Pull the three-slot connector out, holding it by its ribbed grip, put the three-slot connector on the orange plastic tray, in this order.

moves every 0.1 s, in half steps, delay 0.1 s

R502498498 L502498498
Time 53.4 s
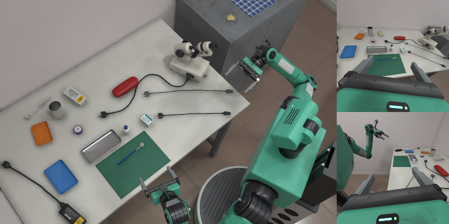C562 R593850471430522432429486569110e701898504 L502846360461542582591501542110e537908279

B501503498
B503512491
B505525483
B508536476
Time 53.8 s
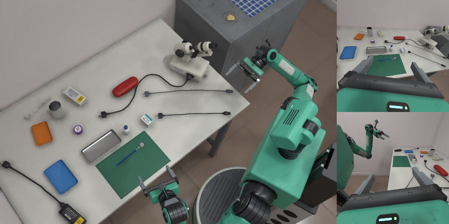C562 R594850470429522433430486570110e702898501 L500846361463542583592502540110e534907278

B510545469
B512553464
B514558460
B515560458
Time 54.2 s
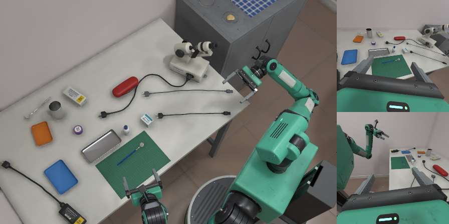C562 R588850458423522441437486577110e700898481 L484846358471542586595502531110e513908274

B515559459
B514557461
B512553463
B510545468
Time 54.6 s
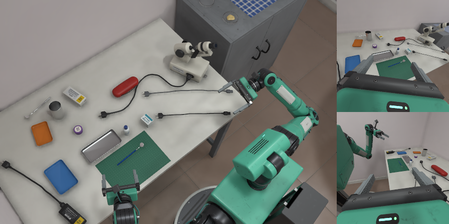C562 R581850445416522451447486584110e694898453 L465846359483542589598501519110e483907272

B508535476
B506524483
B503513491
R506500502
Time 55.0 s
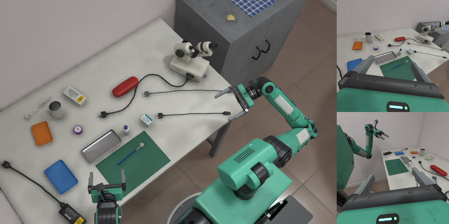C562 R576849438413522457453486587110e690898436 L454846360489542590599501512110e465907272

hold
hold
hold
hold
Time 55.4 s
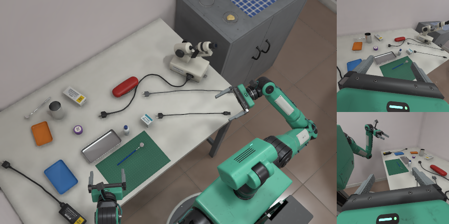C562 R577850438413522457453486587110e689898435 L455846360489542590599502512110e464907272

hold
hold
L511494515500502500460
L523490536500502500460
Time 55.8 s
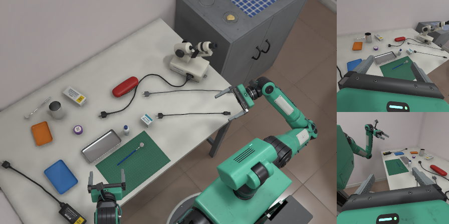C562 R576850438413522457453486587110e689898436 L455846361489542590599501512110e464907272

L535484557498504500460
L544478572498506500480e453462558
L549476582498508502500e453462580
L551478587498510502500e460464591
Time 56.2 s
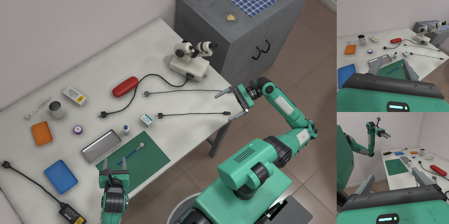C562 R576850438413522457453486587110e689898436 L463842375492543590600502508060e456901281

L553478587498510500500e470468598
L553478587498510500500e479472605
L553482587498512500500e489474605
L555486587498512500500e497478602
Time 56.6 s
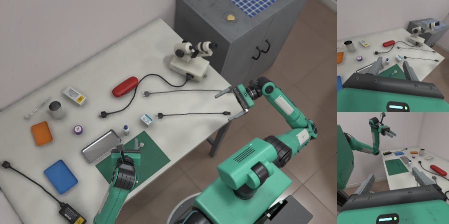C562 R576850438413522457453486587110e689898435 L475838395499545589600502500060e449893302

L555488587498512500500e506480601
L555488587498512500500e512482595
L553492589498512500500e519484590
L553498589498512500500e525486584
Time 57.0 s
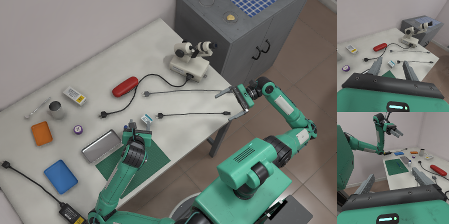C562 R576850438413522457453486587110e689898436 L487836414507548588600502491060e450888324

L555502587498512502500e526490576
L555506587498514502500e530492573
L553512587498514500500e535496567
L551518585498512500500e537498561
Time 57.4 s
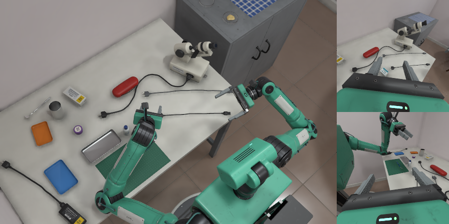C562 R577850438413522457453486587110e689898435 L499837434515550585598503481060e456885342

L551522585498512500500
L551528583498512500500
L549536580498512500500
L548544576498512500500
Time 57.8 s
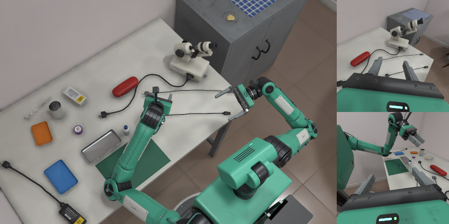C562 R577850438413522457453486587110e689898436 L511843454522552582596502473060e464884354

L546552574498512500500
L544558570498512500500e545518534
L541562568498512500500e546520530
L541566566498512500500e544518528
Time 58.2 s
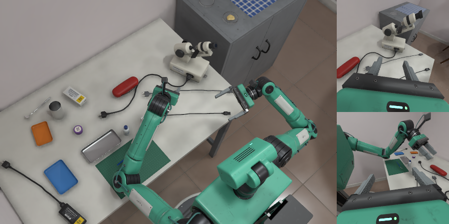C562 R577850438413522457453486587110e689898436 L522857472530555578593502463060e475887364

L541568564498510500500
L541568564498510500500
L539568563498510500500
L539570561498508498500
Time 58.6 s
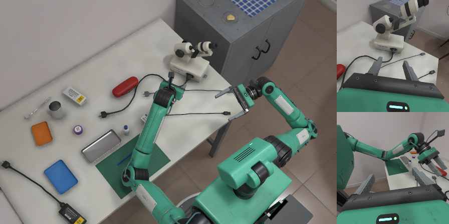C562 R577850438413522457453486587110e689898436 L530871485536556574590501456060e482888368

L539570561498508498500
L537572561498506500500
L533572557
L530568551
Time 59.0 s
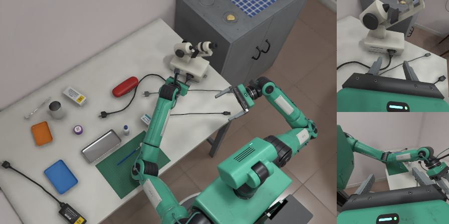C562 R577850438413522457453486587110e689898436 L539887499540558571587500452060e492888375

L523552538502500500500
L516536523
L507518511
hold
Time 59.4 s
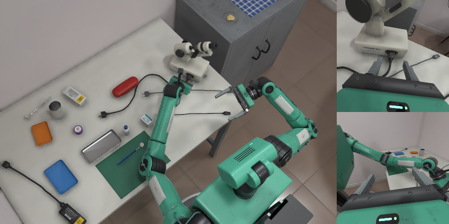C562 R577850438413522457453486587110e689898436 L543898507540558571587500451060e501888379

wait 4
L500496496
hold
L500496496
hold
hold
L503508508500500500495
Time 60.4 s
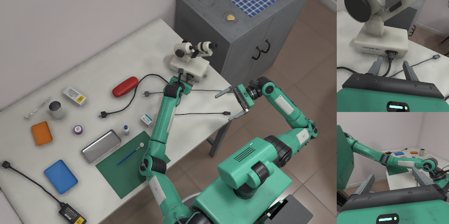C562 R577850438413522457453486587110e689898436 L543898507540557572587500451060e501888379

L506518521e513480517
L508520525e514474519
L506516521500498500500
L511514517
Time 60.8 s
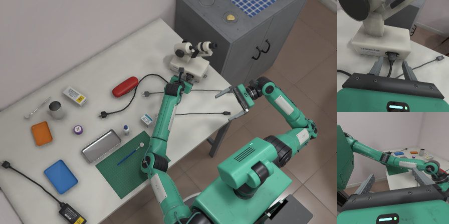C562 R577850438413522457453486587110e689898436 L545901511540558571587500451055e503885382

L509512513e517484513
L505504506
hold
hold
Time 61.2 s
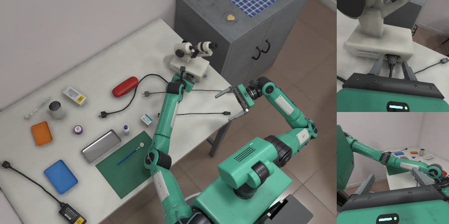C562 R577850438413522457453486587110e689898436 L546904515539558572588500452055e506883384

L498498498500500500460
L498498498500500500460
L500498498502500500460
L500498498502500500468
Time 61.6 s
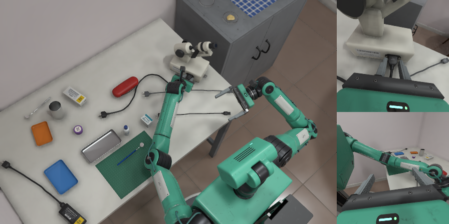C562 R577850438413522457453486587110e689898436 L546904515539558572588500452025e506882384

L502498496500500500500
hold
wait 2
L497498488
L492498479
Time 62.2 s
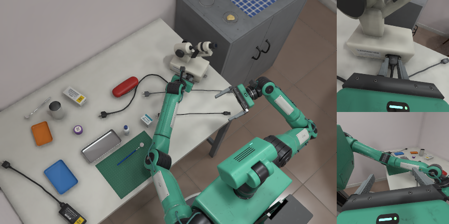C562 R577850438413522457453486587110e689898436 L546904515539557572588500452025e506883384

L488496471
L485496463
L483496458
L485496467
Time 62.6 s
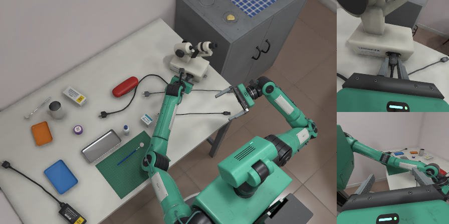C562 R577850439413522457453486587110e689898436 L544904512539557573588500453025e502886381

L486488477
L483472483
L483448489
L480428496
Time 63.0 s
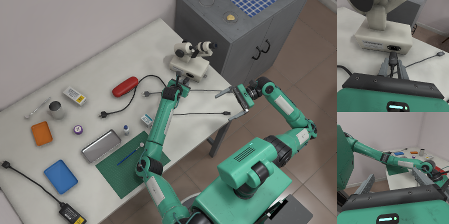C562 R577850438413522457453486587110e689898436 L541901506539557572588500452025e496888377

L480418500
L482418502
L486434503
L492454501
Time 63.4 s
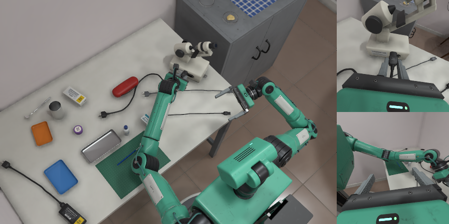C562 R577850438413522457453486587110e689898436 L536885506539557572588500452025e492879380

L496476500
L498492496
hold
hold
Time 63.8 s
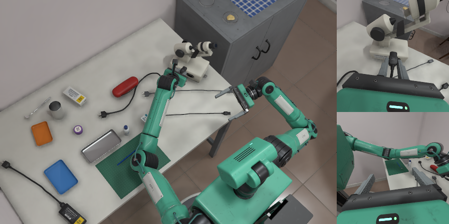C562 R577850438413522457453486587110e689898436 L535879507539557572588500452025e491876381

L490478501
L475456506500498500500
L461436509500496500500
L449424508502496500500
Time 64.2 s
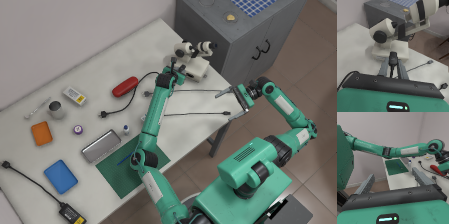C562 R577850438413522457453486587110e689898436 L533875508539557572588500452025e491873382

L440416501502496500500e487452509
L434414495
L433414488502496500500
L431416482
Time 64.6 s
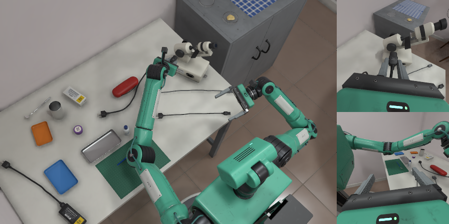C562 R577850438413522457453486587110e689898436 L520858509537557573589500454025e487862383

L430418474502496500500
L430422470500496500500
L429424464500496500500
L431426460502496500500
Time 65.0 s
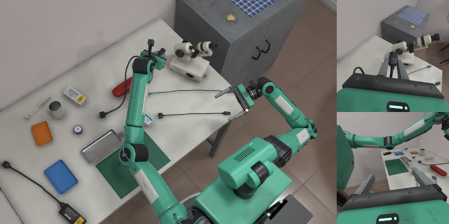C562 R577850438413522457453486587110e689898436 L505840505535556575590500457025e480852380

L431426456502496500500
L434428454500496500500e474466480
L434426450500494500500e476468480
L436426449500494500500
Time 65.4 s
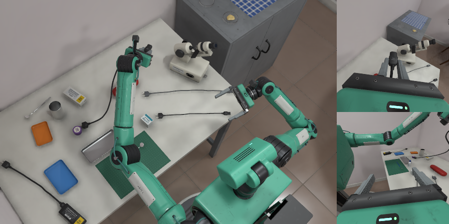C562 R576850438413522457453486587110e689898436 L489824496533555576592500460025e472844375

L438426447500494500500
L440424445502494500500
L446422445502494500500
L450420446500492500500
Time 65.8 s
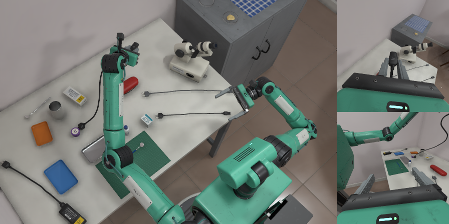C562 R577850438413522457453486587110e689898435 L475808485530555578593500464025e465836369

L454414448500490500500
L458412448502490500500
L462410447502488500500
L466410447500486500500
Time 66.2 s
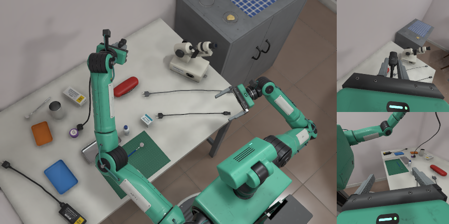C562 R577850438413522457453486587110e689898435 L464789474525554580596500471025e461824364

L472406446500484500500
L479406444502482500500e506442480
L481408440502480500500e508446481
L481412438500478500500
